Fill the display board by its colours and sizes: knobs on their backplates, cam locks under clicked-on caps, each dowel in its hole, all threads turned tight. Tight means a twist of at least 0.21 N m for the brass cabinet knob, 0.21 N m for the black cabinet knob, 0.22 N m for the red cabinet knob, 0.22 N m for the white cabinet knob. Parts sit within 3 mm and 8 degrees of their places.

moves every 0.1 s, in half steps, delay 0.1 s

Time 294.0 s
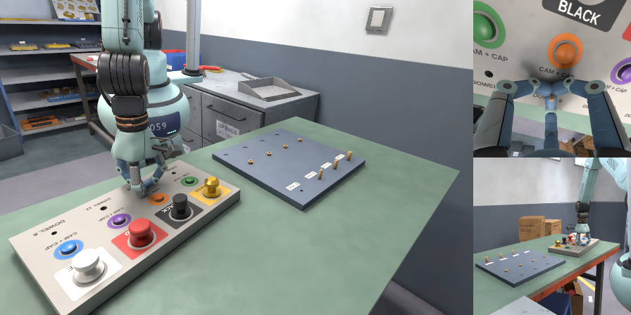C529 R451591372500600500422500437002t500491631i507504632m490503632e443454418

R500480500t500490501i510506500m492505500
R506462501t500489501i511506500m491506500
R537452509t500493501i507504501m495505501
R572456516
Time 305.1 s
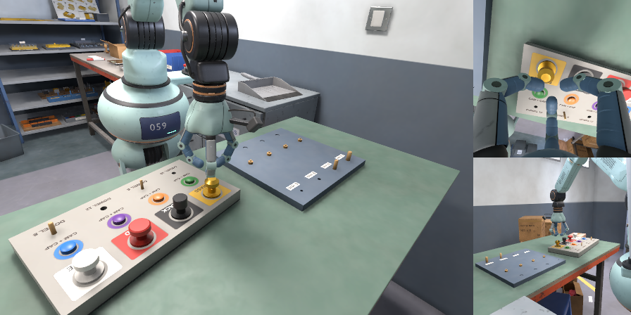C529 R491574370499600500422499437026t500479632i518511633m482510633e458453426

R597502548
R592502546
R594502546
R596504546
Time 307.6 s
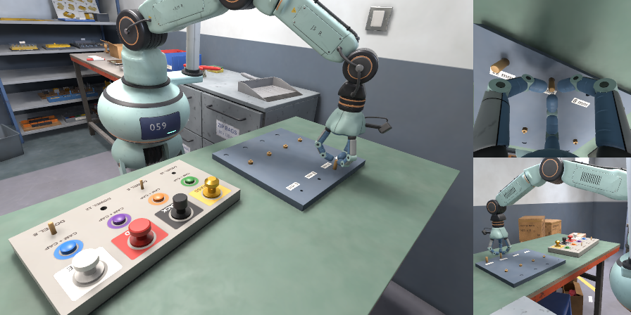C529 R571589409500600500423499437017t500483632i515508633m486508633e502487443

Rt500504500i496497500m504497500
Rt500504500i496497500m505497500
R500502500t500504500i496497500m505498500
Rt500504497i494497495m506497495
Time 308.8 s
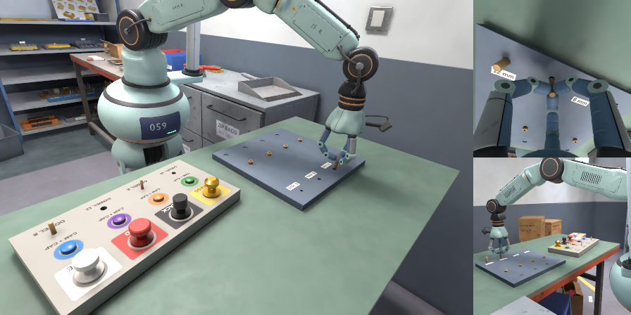C529 R571587409500600500423500437004t500490631i509505632m492505632e501485444

R439462489
R414474485
R400488483
R396498481
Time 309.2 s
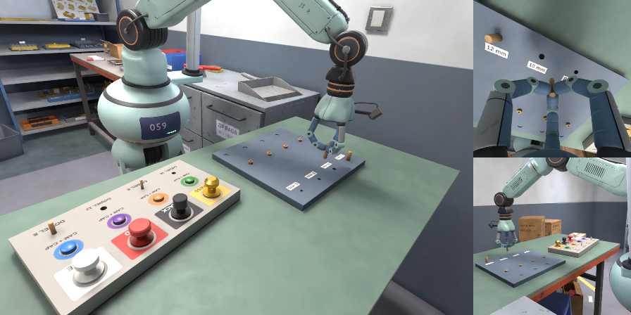C529 R559579407500600499423500437004t500490631i509505632m492505632e494471443

R396500481
R396500483
R394500483
R394500481
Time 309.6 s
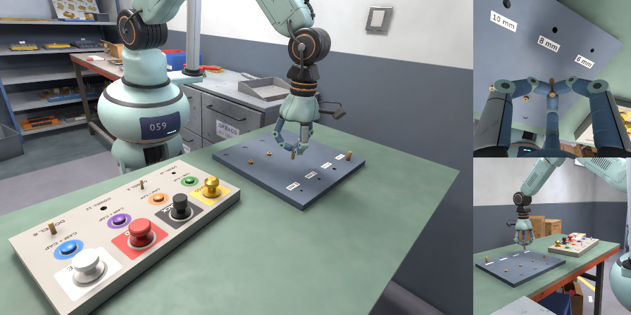C529 R537578403500600500422500437004t500490631i509505632m492505632e482458440

R394500481
R396500483
R398500483
R396500481
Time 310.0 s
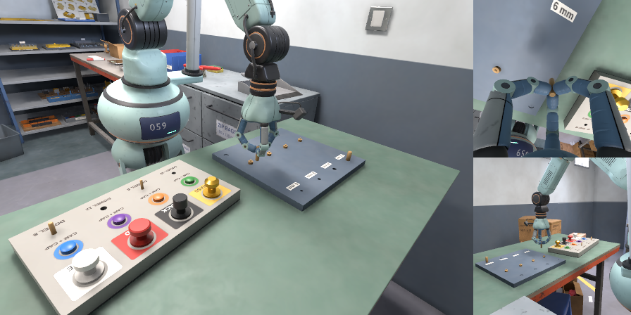C529 R513578399500600500422500437004t500490631i509505632m492505632e471450438

R396500481
R396502481
R396506481
R398510483
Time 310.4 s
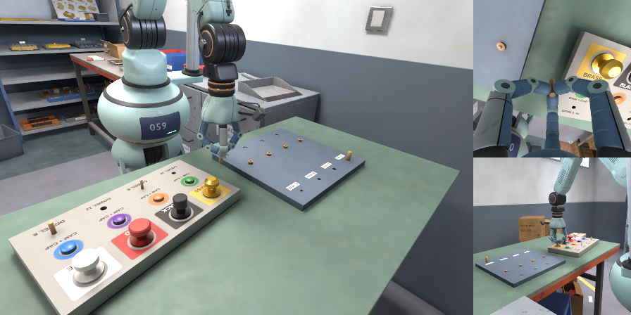C529 R490578395500600500422500437004t500490631i509505632m492505632e460445436

R400514485
R416518485
R441522489
R467518495t500519483i472486469m526483467
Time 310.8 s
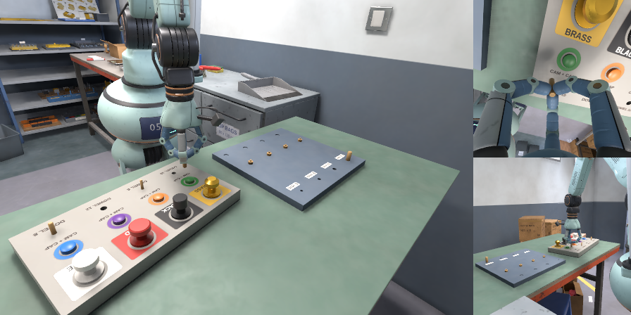C529 R469581391501600500422500437004t500490631i509505632m492505632e451444433

R488508499
hold
hold
R498502500
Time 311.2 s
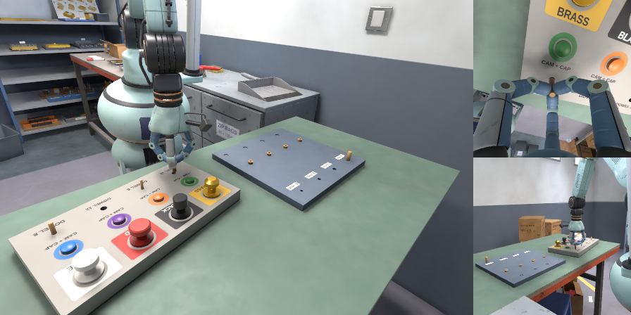C529 R465584390500600500422500437004t500490631i509505632m492505632e450445431

R494504501
R494504501
R498504500
R500508500
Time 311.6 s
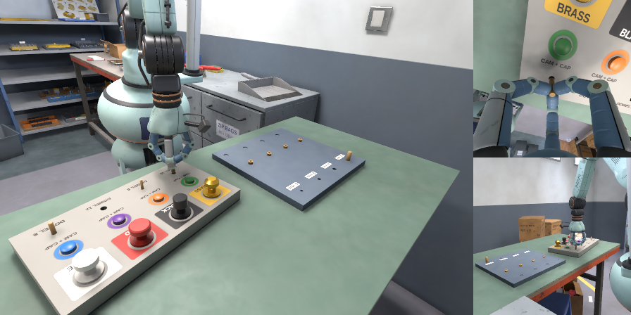C529 R464584390500600500422500437004t500490631i509505632m492505632e450445430

R502510500
R500518500
R500526500
R500536502t500520483i473485470m526484470
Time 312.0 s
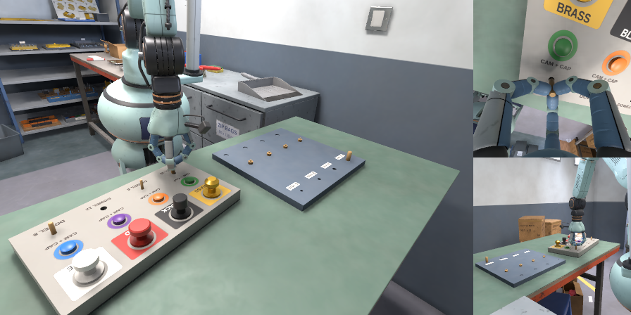C529 R464585390500600499422500437005t500490631i510505631m492505631e450446430

R500540502
R498538504m524486475
R496524500t500520484i479479472m509494497
R498510500t500518487i490478483m500502516
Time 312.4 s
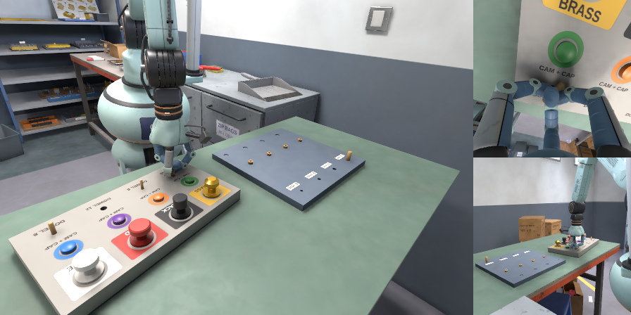C529 R464592391500600500422500437008t500495628i490510623m514490605e452450426

Rt500518486i493480487m497505520
R500502500t500520485i492479485m499503511
R498500500t500520483i493479484m501502504
Rt500521481i493479483m502501501
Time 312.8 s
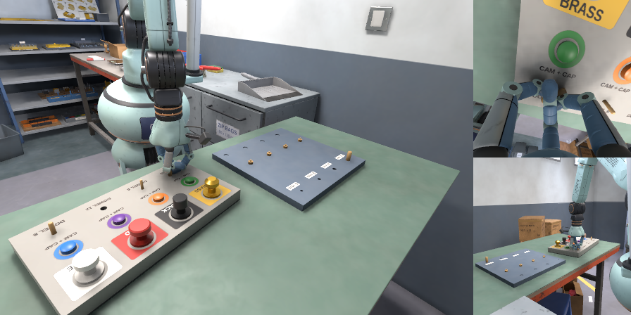C529 R464591391500600499422499437013t500498630i483507621m519486612e452450426

R500502500t500520481i495481486m501503504
Rt500492505i523499514m475518525
Rt500492504i523499514m475517525
Rt500492503i523499512m475517523
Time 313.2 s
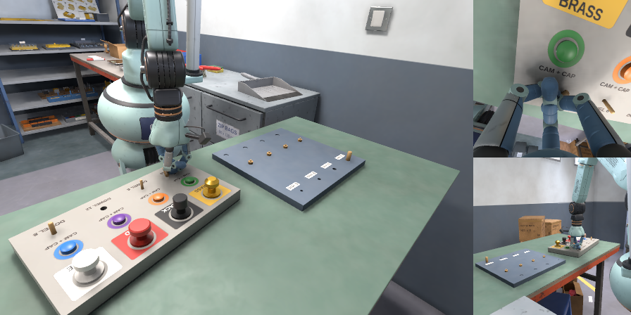C529 R464591391500600500422500437017t500504630i481503621m521485610e451450426

hold
hold
R500500500
R500492500
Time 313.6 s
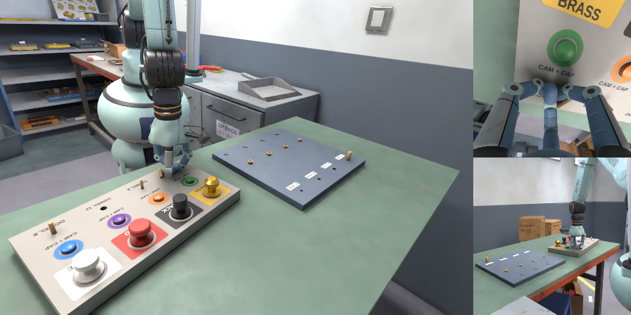C529 R464591390500600500422500437000t500497633i498508632m509492619e451450426

R500482502i504494500m488509513
R500472502t500504496i499493497m492506510
R500466500t500506495i496493495m494505508
R500468500i496493495
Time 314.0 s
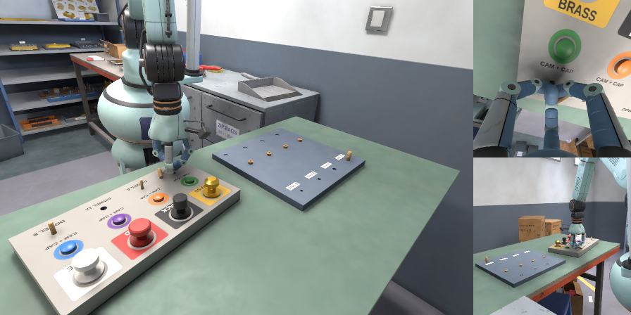C529 R464588391500600500422500437000t500494635i502506634m507495621e450447429

R500480500t500505496i497494496m493505509
Rt500504496i499494497m491506510
Ri499495497
hold
Ri499494497
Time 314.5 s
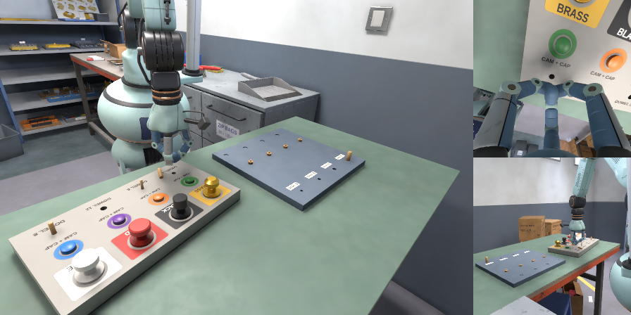C529 R464583391500600500422500437000t500493635i503506634m507495621e449444431

Rt500503496i499495497
Rt500502497i500496498m491506511
Rm490507511
hold
hold
hold
hold
hold
hold
hold
hold
hold
Rt500504497i499495498
hold
hold
Rt500503497i499495498
hold
hold
hold
hold
Ri499495498
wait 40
R498500498500476500500i499496498
R494498499500452500500t500500497i502498498m488507510
R488498499500444500500t500492499i509502499m480511511
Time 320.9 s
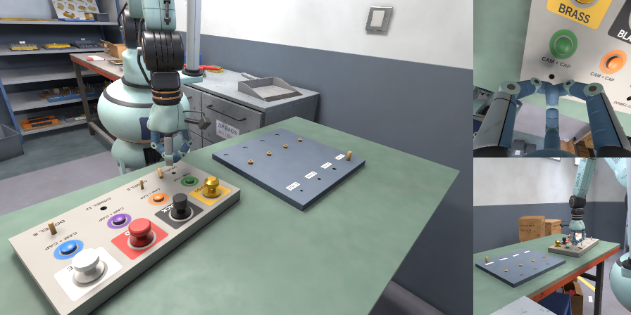C529 R464583391500600500427500432000t500493635i503506634m507496622e449444431

R484498499500446500500t500485499i515506498m474515510
R482498500500446500500t500485499i514505498m475514509
R478500500500446502500t500491499i510503499
R476504500500446502500t500496499
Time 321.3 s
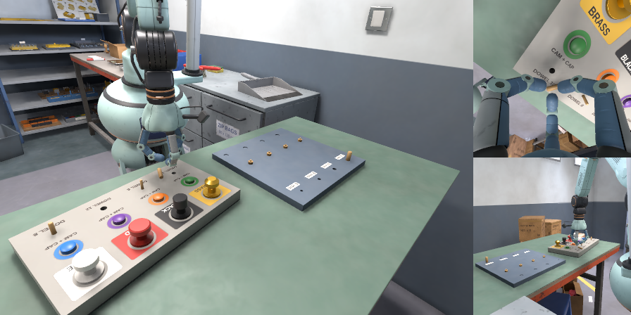C529 R461582390500600500461500408022t500479634i516511633m485509632e447444431

R480508498500444500500t500499499
R484512497500446500500
R490512499500446502500
R494512501500446502500
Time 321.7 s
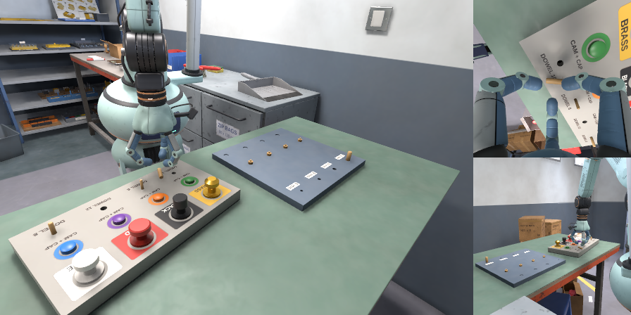C529 R456584390500600500502500400032t500475633i521512633m479512632e445444430

R498510500500448500500
R500504500500468500500
R500500500
hold
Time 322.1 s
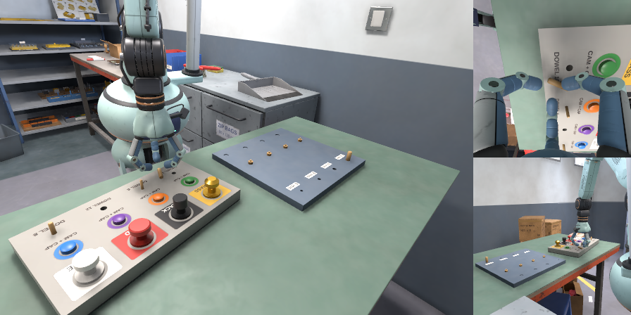C529 R455586390500600500536500407032t500475633i521512633m479512632e446445429

hold
R502512502500498500500t500506500i496498500m504498501
R504522504500496500500
R502522504t500505500i496498500m504498500
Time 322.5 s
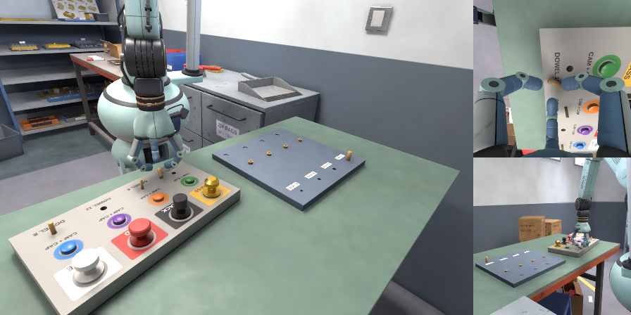C529 R455587390500600500537500407031t500477633i520511633m480512632e446446428

R500518502t500504500i496498500m505497500
Rt500503500i496498500m505497500
Rt500504500i496498500
R500500500t500504500i496497500m505497500
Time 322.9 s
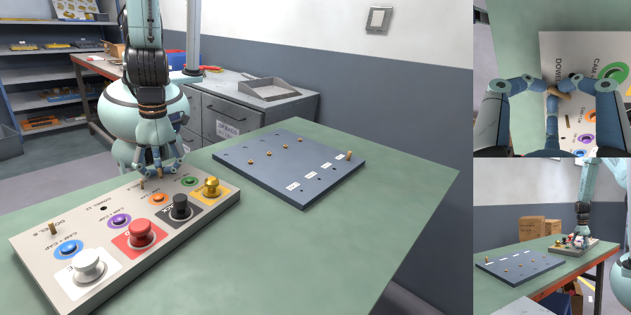C529 R456590391500600500538500408018t500483633i515509633m486509633e447448426

Rt500504500i496497500m505497500
Rt500504500i495497500m505497500
Rt500500499i499500499m501499499
Rt500501498i497499497m503498497
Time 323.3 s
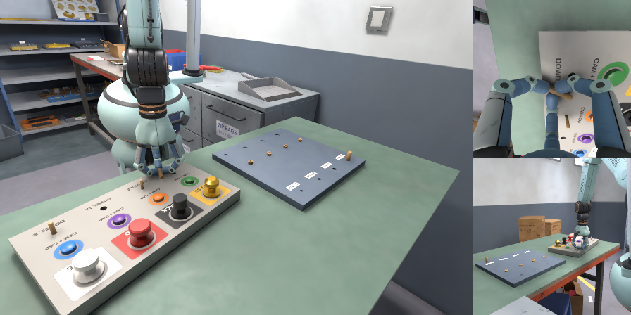C529 R456590391500600500538500408009t500488633i512506633m490506634e447448426

Rt500503497i494498495m506497494
R500494500t500505497i493497495m508496494
R500486500t500504498
R500480500t500502499
